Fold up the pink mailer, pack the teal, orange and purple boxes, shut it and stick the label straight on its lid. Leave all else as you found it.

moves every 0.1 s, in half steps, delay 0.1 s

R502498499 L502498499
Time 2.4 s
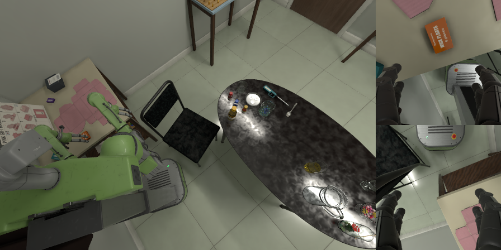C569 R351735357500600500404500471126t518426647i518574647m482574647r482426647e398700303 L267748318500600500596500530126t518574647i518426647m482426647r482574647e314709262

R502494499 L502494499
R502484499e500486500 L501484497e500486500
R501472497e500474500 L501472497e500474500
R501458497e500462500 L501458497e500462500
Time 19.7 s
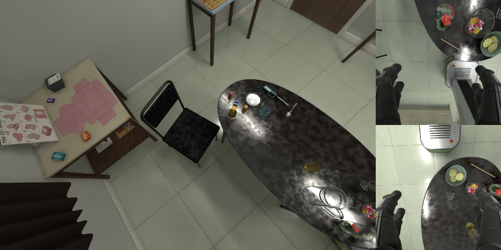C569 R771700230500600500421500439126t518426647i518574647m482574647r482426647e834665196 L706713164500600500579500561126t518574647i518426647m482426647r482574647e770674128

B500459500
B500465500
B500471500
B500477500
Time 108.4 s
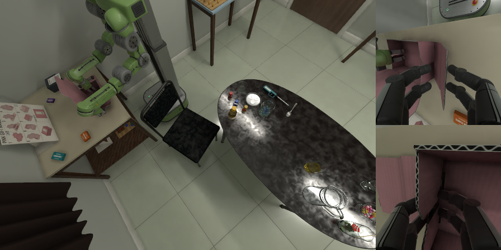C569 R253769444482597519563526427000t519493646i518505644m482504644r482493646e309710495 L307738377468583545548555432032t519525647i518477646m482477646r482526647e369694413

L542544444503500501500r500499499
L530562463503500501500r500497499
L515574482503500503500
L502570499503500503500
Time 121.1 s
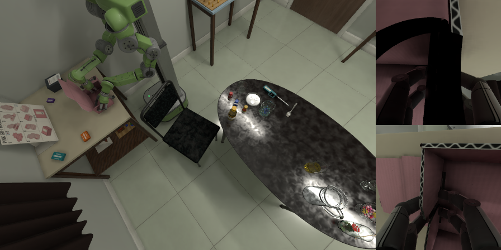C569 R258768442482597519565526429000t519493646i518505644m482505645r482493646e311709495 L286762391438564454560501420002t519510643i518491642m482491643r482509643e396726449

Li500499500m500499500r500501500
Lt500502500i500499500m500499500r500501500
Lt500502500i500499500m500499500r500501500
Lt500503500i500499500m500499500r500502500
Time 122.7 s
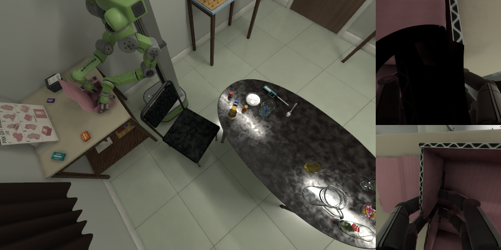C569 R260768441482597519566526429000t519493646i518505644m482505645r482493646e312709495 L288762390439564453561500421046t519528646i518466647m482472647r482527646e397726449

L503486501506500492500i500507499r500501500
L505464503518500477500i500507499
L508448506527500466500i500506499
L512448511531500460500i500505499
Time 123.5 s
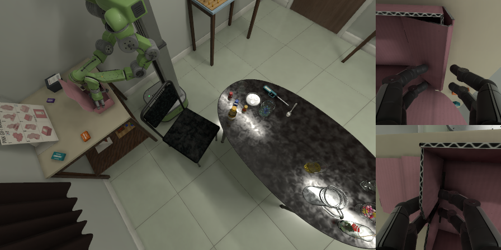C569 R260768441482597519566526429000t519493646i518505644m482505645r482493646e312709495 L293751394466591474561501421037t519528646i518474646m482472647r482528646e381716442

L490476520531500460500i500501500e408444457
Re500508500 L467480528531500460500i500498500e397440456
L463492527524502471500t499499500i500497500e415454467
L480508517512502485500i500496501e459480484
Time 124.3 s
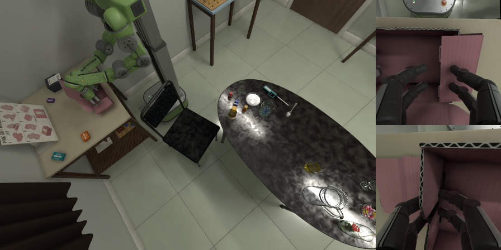C569 R260768441482597519566526429000t519493646i518506645m482505645r482493646e312710495 L289750402500600500561500421039t518527646i518472647m482472647r482528646e358702432

R501504502 L503532501t501501501
hold
L501512504
L503478503t500503502r500502503
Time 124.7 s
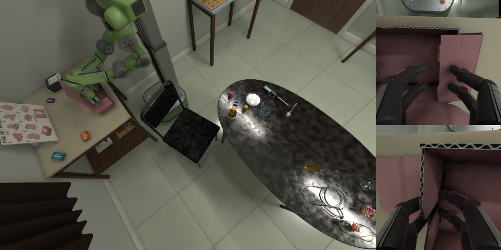C569 R260768441482597518565526429000t518493645i518506644m482505645r482493646e312710495 L289750401500600498561498421038t519526645i518472647m482472647r482526645e358703432

L503462503r500502503
L503466501t500501500r500501501
Lt500499499r500499499
hold
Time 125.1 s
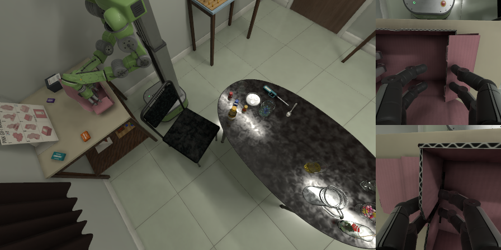C569 R259768441482597519566526429000t518493645i518505644m482505645r482493646e312710495 L289745402500600500561500421040t519529647i518472647m482472647r482529648e358700432

L500498500
R501506504 L511486494506498504500t500505500i500495500m500495500r500505500
R501512504e499500498 L532464483517498513500t500508500i500492500m500492500r500508500e525500487
R501514504e499506498 L546460468526498521500e537508477
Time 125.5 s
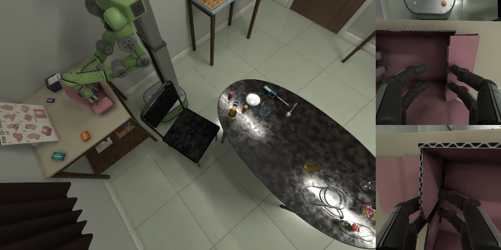C569 R260769441482597519566526429000t518493645i518505644m482505645r482493646e312710495 L290744401499600502561502421041t519529646i518472647m482472647r482528647e359699432

Re499506498 L548478454532500525500e537512471
R501514504 L544500447537500528500
Ri501465477 L541508446537500528500
R501514504 L539518451537500528500r500501500
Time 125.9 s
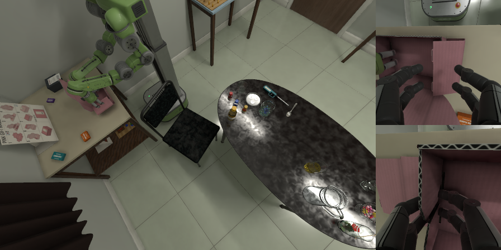C569 R260769441482597519565526429000t518493645i518505644m482505644r482493646e312710495 L299739393481596523559530425054t519536646i518465647m482465647r482535647e367701426

L536524456535500528500
L531534460535500528500
L527544466535500528500
L516552480532500525500
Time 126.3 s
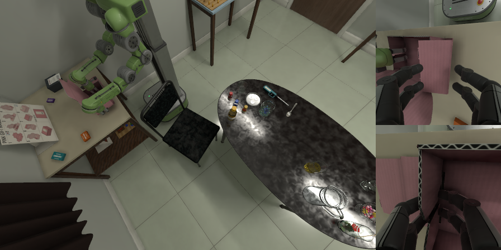C569 R260769441482597519565526429000t518493645i518505644m482505644r482493646e311710495 L306743384463580547550559437055t519536646i518465647m482465647r482536647e371703418

L504554499526498521500
L487540519517498513500
L472514537
L465494546500500500500
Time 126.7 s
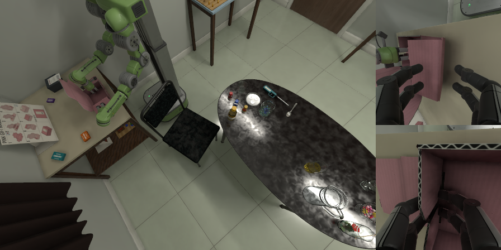C569 R260769441482596519565526429000t518493645i518505644m482504644r482493646e312710495 L307753383452563561539578451055t519536646i518465647m482465647r482536647e373708413

L465488546494500496500
L468490542489500491500
L470490537483500487500
L472492530477496489500
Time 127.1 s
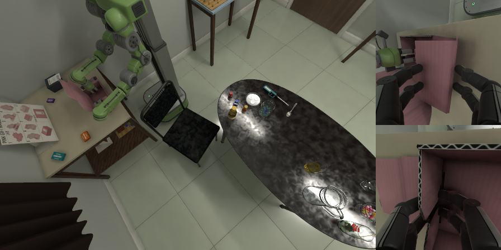C569 R260769441482597519565526429000t518493645i518505644m482504644r482493646e312710495 L300752392454566559541575448055t519536646i518465647m482465647r482536647e372709419

L472494524471488495500
L475496519469482502500t499503500i500497500m500497500r500503500
L476500516473482507500
L479506513474482511500t499504500i500496500m500496500r500504500
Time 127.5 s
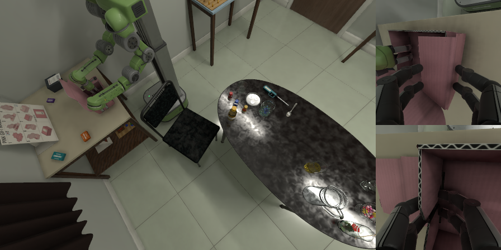C569 R260769441482597519565526429000t518493645i518505644m482504644r482493646e312710495 L295751396454577544548563439056t519537646i518465647m482465647r482536647e374712428

L482516508477482512500m500497500
L486522503474484511500t500499501i500499500m500499500r500501500
L488526502467484509500r500499500
L489528499462486506500t501497500i500505500m500505500r500495500
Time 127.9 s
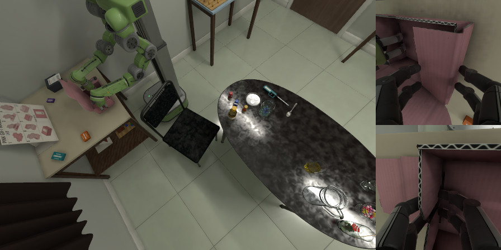C569 R260769441482597519565526429000t518493645i518505644m482504644r482493646e311710495 L291753398444580520553553434066t518543647i518461647m482461647r482540647e380718437

L491526497461486504500t501493499i500510499m500510499r500490499
L494524494464488506500i500510499m500510499
L496520493465488510500t500493499i500510499m500509499r500491499
L496518493466490511500t500492499i500509499m500507499r500493499
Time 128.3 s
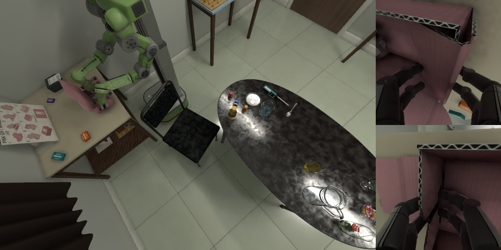C569 R260769441482597518565526429000t518493645i518505644m482504644r482493646e311710495 L289758396440580493558537427054t519538646i518467646m482468646r482532646e388722444

L496514493468490513500t500493499i500509498m500507499r500493499
L497512491468492513500t500493500i500509499m500507499r500492499
L497510491468492513500t500493500i500511498m500508499r500492499
L499506492473494509500t500493499i500512498m500509498r500491498
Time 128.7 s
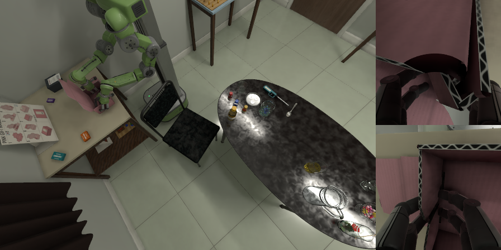C569 R260769441482597518565526429000t518493645i518505644m482504644r482493646e312710495 L288761394435570471560525424040t519529645i518473645m482476645r482524645e395726449

L500502494482496502500t500492498i500513497m500510498r500490498
L500498494486498496500t500492498i500513497m500510498r500490497
L503498495489500491500t500492498i500514496m500509498r500489497
L503496495491500491500t500492499i500513497m500509498r500489497
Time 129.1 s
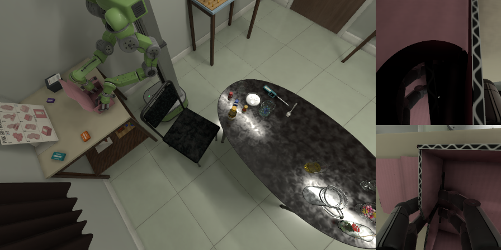C569 R260769441482597518566526429000t518493645i518505644m482504644r482493646e312710495 L288761392434563459562515423021t519520644i518483644m482487643r482515644e398727450

L503496495491500492500t500492498i500512496m500511496r500488496
L501496497492500494500t500492498i500511496m500512496r500488496
L501496497492500494500t500493498i500512495m500514494r500487495
L501498497494500494500t500493498i500513495m500516494r500486495
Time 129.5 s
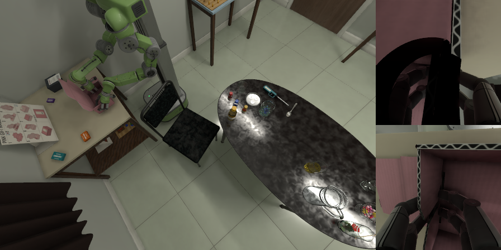C569 R260769441482597518566526429000t518493645i518505644m482504644r482493646e312710495 L288761391437564455562506422005t519513643i518491643m482489643r482510643e398727449

L501498497494500496500i500515494m500517493r500485494
L501502497495500497500t500493497i500516492m500518491r500484492
L502508499t500492497i500518491m500519491r500482491
L500510500499500498500t500492496i500519490m500520490r500481490
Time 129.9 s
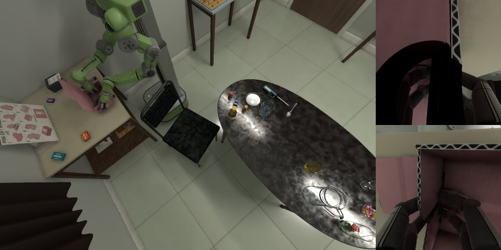C569 R260769441482597518565526429000t518493645i518505644m482504644r482493646e312710495 L288761391439564453562501421004t519511643i518491643m482490644r482510644e398727449

L500508500t500491496i500520490m500520490r500479489
L501502502t500490495i500521489m500521489r500478488
L501496502t500489495i500522488m500522488r500477487
L500492500t500488494i500523487m500523487r500475486
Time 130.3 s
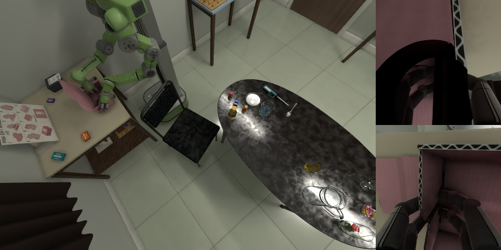C569 R260769441482597518565526429000t518493645i518505644m482504644r482493646e312710495 L289762391440564453562501422004t519511643i518492643m482491643r482510644e398727449

L500490500r500474485
L500490500t500487493i500524485m500525485
Lt500486493i500525485m500526485r500473484
Lt500485492i500526484m500527484r500472483
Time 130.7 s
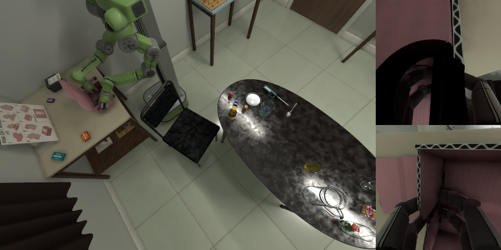C569 R260769441482597518566526429000t518493645i518505644m482504644r482493646e312710495 L288760391440564453562500422003t519511643i518492643m482491643r482510644e397727449

Lt500484492i500527483m500528483r500471482
Lt500484491i500528482m500529482r500470481
L500502500497500499500t500485492i500526484m500527484r500472483
L500510500491500497500t500489494i500521488m500522488r500477487
L501514502489500497500t500492496i500517491m500518491r500481490
L501514502487500500500t499494498i500515493m500515493r500483492
